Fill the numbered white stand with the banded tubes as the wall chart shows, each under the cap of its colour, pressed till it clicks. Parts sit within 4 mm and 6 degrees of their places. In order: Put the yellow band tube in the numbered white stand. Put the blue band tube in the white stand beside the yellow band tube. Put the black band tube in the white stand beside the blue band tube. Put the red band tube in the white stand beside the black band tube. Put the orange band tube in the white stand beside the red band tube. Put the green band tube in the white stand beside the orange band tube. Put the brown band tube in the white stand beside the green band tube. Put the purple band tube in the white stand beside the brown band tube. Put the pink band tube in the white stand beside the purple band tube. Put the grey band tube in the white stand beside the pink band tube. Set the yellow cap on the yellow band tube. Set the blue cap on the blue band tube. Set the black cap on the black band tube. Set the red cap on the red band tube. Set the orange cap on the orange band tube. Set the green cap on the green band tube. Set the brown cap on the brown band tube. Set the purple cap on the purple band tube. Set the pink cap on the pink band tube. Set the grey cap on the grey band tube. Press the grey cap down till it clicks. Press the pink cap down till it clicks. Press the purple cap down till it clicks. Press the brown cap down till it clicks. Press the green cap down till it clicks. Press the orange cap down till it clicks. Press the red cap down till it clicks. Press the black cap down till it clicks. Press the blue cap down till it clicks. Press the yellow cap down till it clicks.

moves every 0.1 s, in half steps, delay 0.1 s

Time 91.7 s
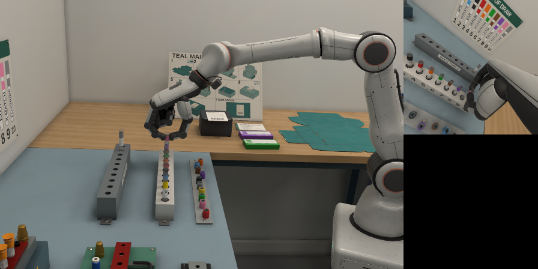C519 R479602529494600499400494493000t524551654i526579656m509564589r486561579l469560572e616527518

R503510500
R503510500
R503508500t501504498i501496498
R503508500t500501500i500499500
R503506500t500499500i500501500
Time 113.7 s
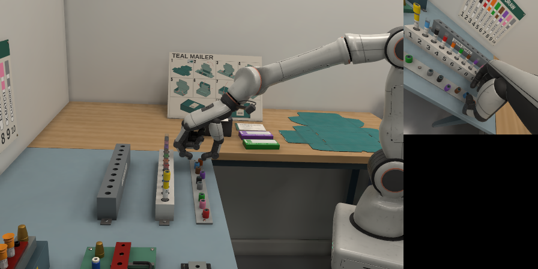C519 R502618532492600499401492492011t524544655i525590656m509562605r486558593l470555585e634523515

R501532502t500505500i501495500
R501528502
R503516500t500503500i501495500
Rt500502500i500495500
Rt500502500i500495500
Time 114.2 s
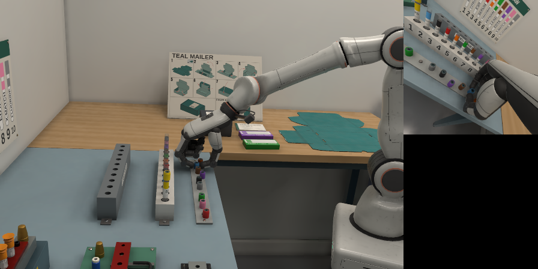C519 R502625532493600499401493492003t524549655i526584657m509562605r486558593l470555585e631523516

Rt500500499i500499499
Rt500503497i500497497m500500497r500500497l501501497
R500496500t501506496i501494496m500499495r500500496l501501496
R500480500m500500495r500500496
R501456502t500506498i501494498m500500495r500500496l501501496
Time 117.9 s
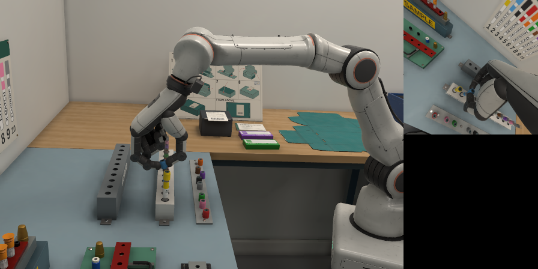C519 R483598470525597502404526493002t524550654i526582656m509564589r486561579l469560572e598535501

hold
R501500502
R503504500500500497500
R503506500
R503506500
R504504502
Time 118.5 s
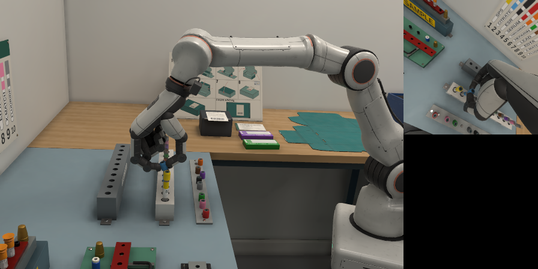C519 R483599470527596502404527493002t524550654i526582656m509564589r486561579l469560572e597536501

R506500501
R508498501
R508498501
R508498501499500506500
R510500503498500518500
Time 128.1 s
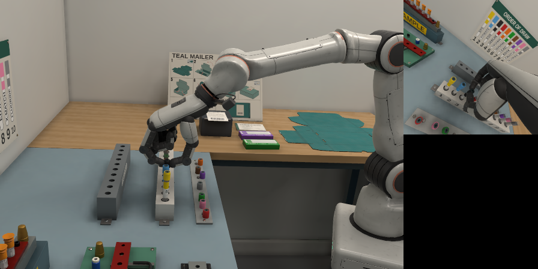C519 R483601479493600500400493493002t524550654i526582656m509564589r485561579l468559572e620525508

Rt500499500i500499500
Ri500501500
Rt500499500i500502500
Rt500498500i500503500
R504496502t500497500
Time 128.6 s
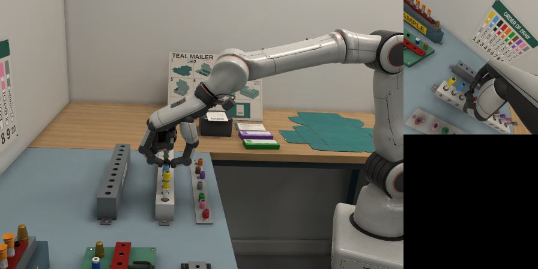C519 R483601479494600500400493493005t524548655i526584656m509564589r485561579l468559572e620525508

R504480502t500495500i499506500m500498506r500498505l501498505
R504462499t500497500i499505500m500497510
R514454492t500499500m500498511r500497509l501498508
R530460481m499500508r500499506l501499506
R553482467m499500505r500500505l500500504
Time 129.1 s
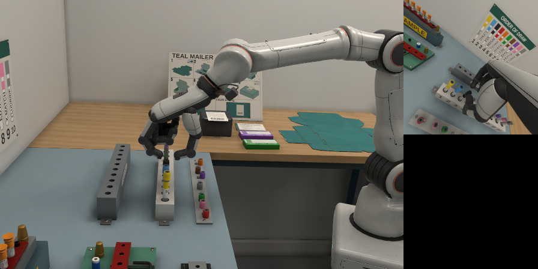C519 R485594477493600499400493493011t524543654i525590657m509561601r486558587l469556579e622525508

R570504454501500502500m500500503r500500503l501500502
R580516447m500500502r500500503l501500502
R579520448
R566536458m500501501r500499502l500499502
R551556468499500498500
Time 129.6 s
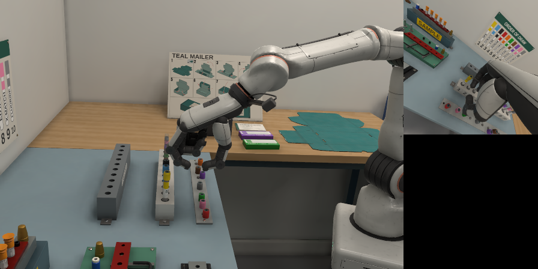C519 R504597465492600500401492493011t524544654i525590657m509561604r486558592l470556583e636522509

R532572482r500499501l501500501
R513574493l501500500
R504564499
R503548500
R501524502
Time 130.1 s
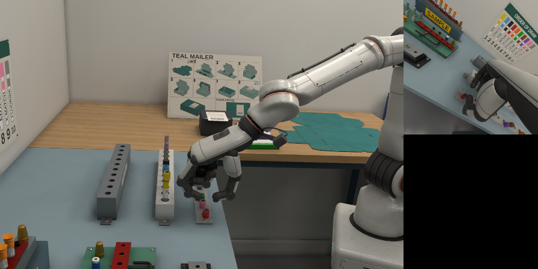C519 R509615461493600500401493493011t524544654i525590657m509562605r486557594l470555585e637522509

hold
hold
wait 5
R500498503
hold
hold
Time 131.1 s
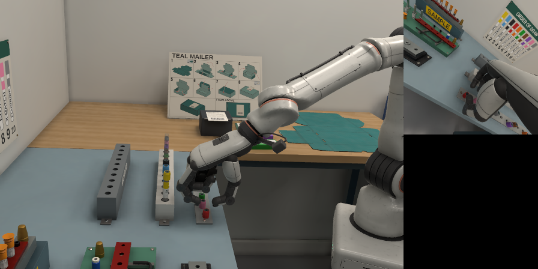C519 R509617461493600500401493493011t524544654i525590657m509562605r486557594l470555585e635522509

hold
R502514503
R502530503t500502500i500497500
R502536503t500505500i501495500
R501528502i501495500
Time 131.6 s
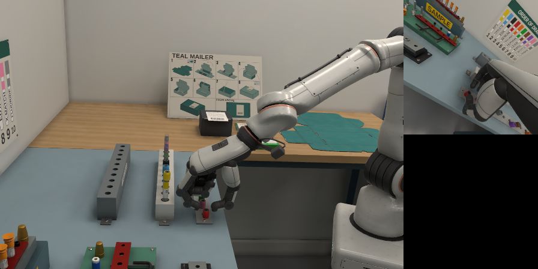C519 R509621461493600500401493493010t524545654i525589657m509562605r486557594l470555585e634523508

R501516502t500503500i501495500
Rt500502500i500495500
Rt500502500i500495500
Rt500499500i500499499
Rt501502498i501497497m500500498r500501498l500501498
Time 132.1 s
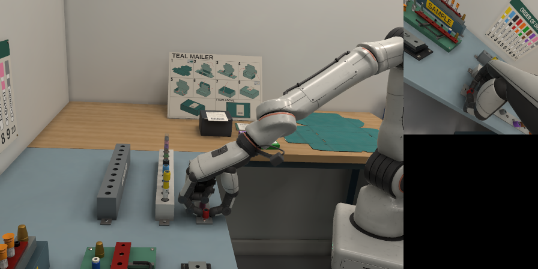C519 R509624461493600500401493493003t524549655i525583658m509562605r486557594l470555585e633523508

R503496500t501505497i501494496m500499495r500500496l501500496
R503480500t501506497r500500496l501501496
R501460502t500507498i501494498m500500495r500500496l501501496
R501434502500500497500m500500495r500500496l501501496
R498414501i501494498m500500496r500501496
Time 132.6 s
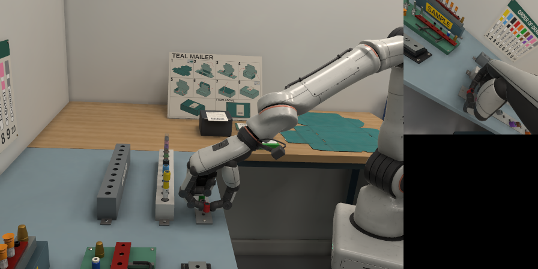C519 R509619461493600500401493493001t525549654i526582656m509562599r486557588l470557579e635523508

R495402504501500494500t501507497i501493497m500500496r500501496l500501497
R488406511500500493500m500500496r500501496l500501497
R471420528501500487500m500500496r500501496l500501497
R453440548502500482500m500501496l500501497
R437466563502500479500r499502498
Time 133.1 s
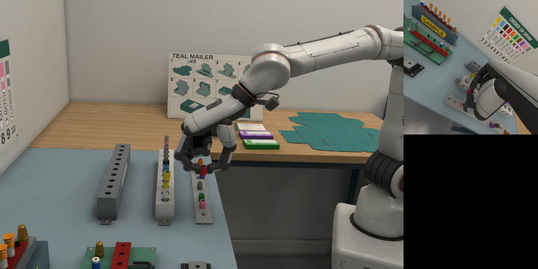C519 R505596465500600500400500493001t525550654i526582656m509562592r486558582l469558574e635522509

R430486570502500479500
R427494573500500480500m500502499r499502499l500501499
R430496570500500480500
R442502559501500484500
R454514543501500487500
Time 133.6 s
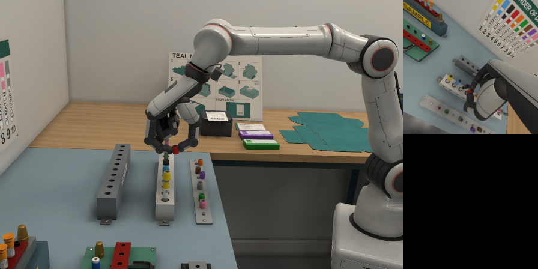C519 R487592483520598501402520493002t525550654i526582656m509564589r485561580l469560572e610529507

R473522524501500492500
R487528509
R497518502
R501506502501500502500
hold
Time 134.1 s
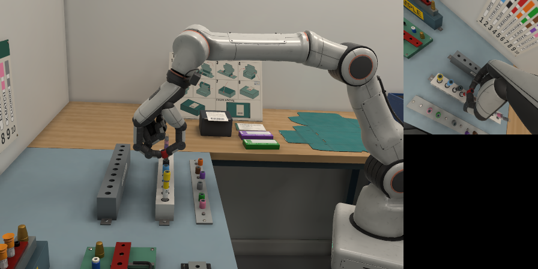C519 R481598487526597502404526492002t525550654i526582656m509564589r485561580l469560572e599534507

hold
R503496500
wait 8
R504500502500500497500
R502504503500500493500
R501508504500500493500
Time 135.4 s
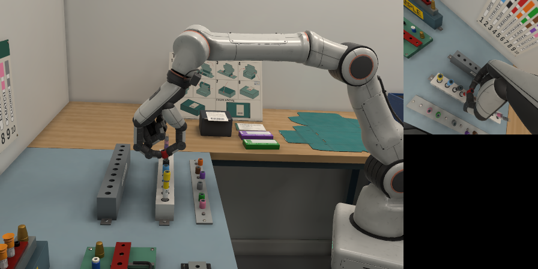C519 R482598487526597502404526493002t525550654i526582656m509564589r485561580l469560572e599534507

R501506504
R505502504
R507500503
R508500501
R507498500
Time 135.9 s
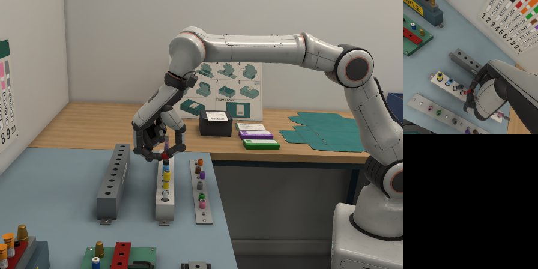C519 R482600488529596502405529493002t525550654i526582656m509564589r485561580l469560572e597536507

R507498500500500507500
R508498501500500520500
R511498502500500527500
R511500502498500528500
R509502499499500526500
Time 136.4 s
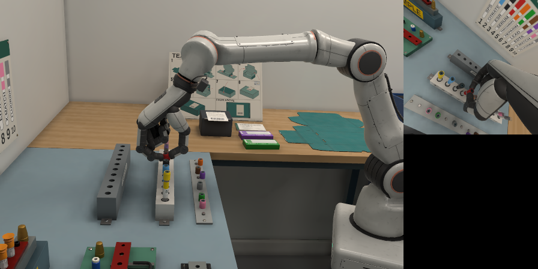C519 R483600488518598502402518493002t525550654i526582656m509564589r485561580l469560572e606531508

R507502500500500527500
R506500501499500523500
hold
hold
hold
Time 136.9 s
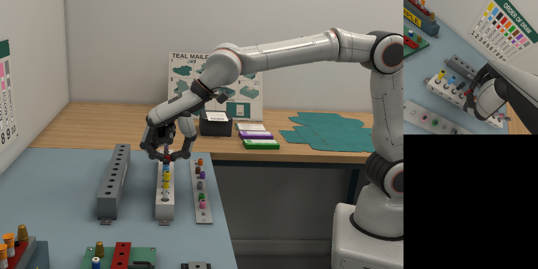C519 R483601488499600501400499493002t525550654i526582656m509564589r485561580l469560572e618526509

hold
hold
Rt500503499i501496499
R503500500t500500499i500499500
Rt500499500i500501500
Rt500499500i499502500
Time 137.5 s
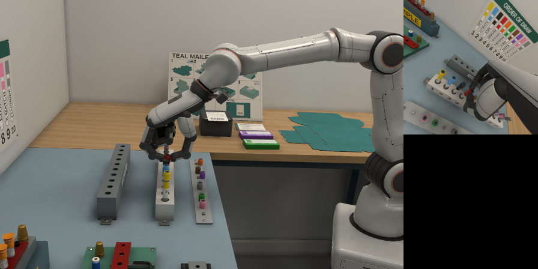C519 R483601487499600501400499493004t524548654i526582657m509564589r485561580l469560572e618526509

Rt500498500i499503500
R502496503t500497500i500503500
R502478503t500495500i499506499m500498506r500499502l501498504
R504458505t500497501i499504500m500497510r500497509l500498504
R510454517m500498511r500499507l501497508
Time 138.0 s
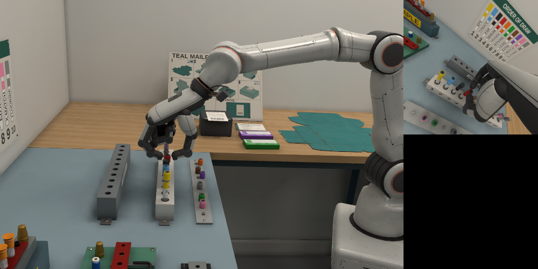C519 R483599488499600501400499493010t524544654i525588656m509563593r486560582l469558574e618526509

R520462538i500501500m500500509r500499504l500499505
R531480564500500503500m500500503r500500503l500501504
R538498584m499500503r500500503l501500502
R542508593500500503500m499500503r500500503l501500502
R543508594500500503500r500500503
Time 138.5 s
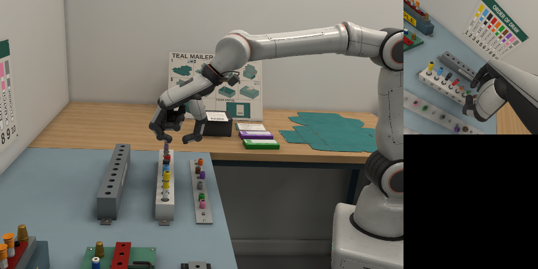C519 R489593503497600501400497493011t524543655i525590656m509561604r486558590l469557582e626524512

R545506593500500503500l500499502
R544508592500500503500r500499502
R542510593500500503500l501499501
R542514593l501499501
R537530579500500500500r500500501
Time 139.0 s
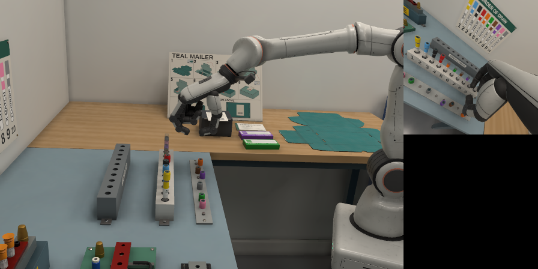C519 R500596528493600500401493492011t524543655i525590656m508561605r486557593l469556584e637522514

R529550561500500500500
R517570537500500500500
R509576516
R504568505
R503548500
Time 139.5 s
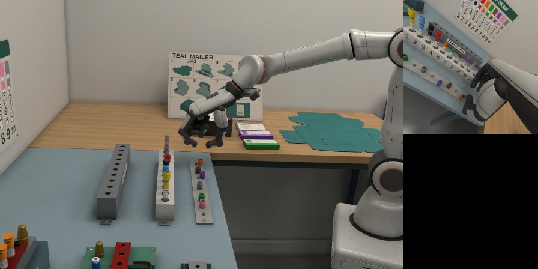C519 R505612539492600499401492492011t524543655i525590656m508561605r486557594l470555585e637522515

R503524500501500502500
hold
hold
hold
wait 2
R500500500
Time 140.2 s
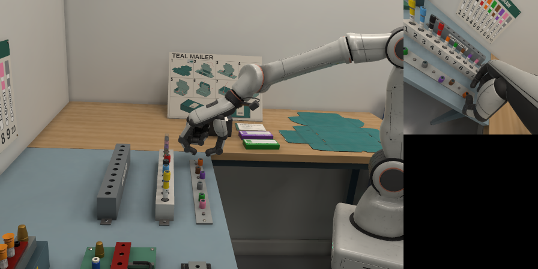C519 R505617539492600499401492492011t524543655i525590656m508561605r486557594l470555585e635522516

R499500498
hold
hold
hold
R502514499
R500530500t500503499i500497500
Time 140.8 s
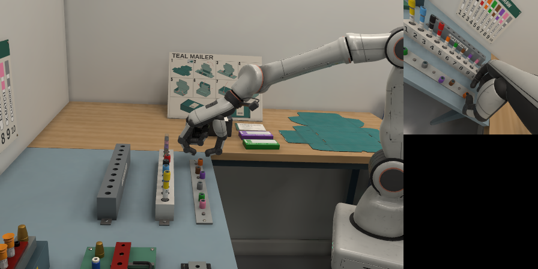C519 R505617539492600499401492492011t524543655i525590656m508561605r486557594l470555585e635522516

R500538500t500505499i500495500
R503530500t500504500
R503516500t500503500i501495500
Ri501495500
Rt500502500i501495500
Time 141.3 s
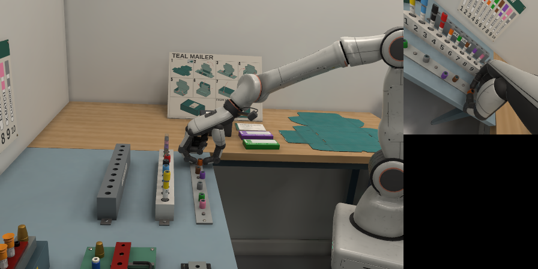C519 R505624539492600499401492492005t524548655i525586657m508561605r486557594l470555585e632523517

Rt500503500i500495500
Rt500501499i500498499m500500499r500500499
R503498500t500503498i500497498m500500496r500500496l501501497
R501482502t501506496i501494496m500500495l501501496
R500460500500500497500t501506497i501495497m500500495r500500496l501501496
